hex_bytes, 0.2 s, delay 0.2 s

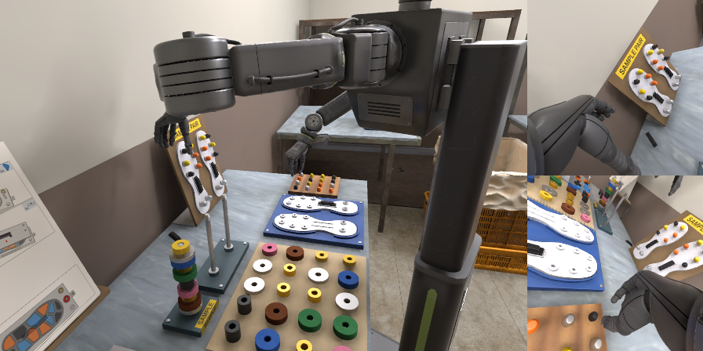R 110 488 1141, 0 100 0, -83 0 -56, 13, tips 13 21 105, 13 58 106, 5 36 62, -8 34 56, -18 33 50. L -229 256 792, 0 100 1, 71 0 -71, 81, tips 13 10 103, 18 -89 104, 3 -90 105, -11 -90 102, -24 -88 86. Base. Camera 572, -1 40 92, 100 3 0

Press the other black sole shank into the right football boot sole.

800800800800800800D638008008008008008008008008008008008008008008007C28108F680280080B000800800800800800800800800800800800800800800800800800800
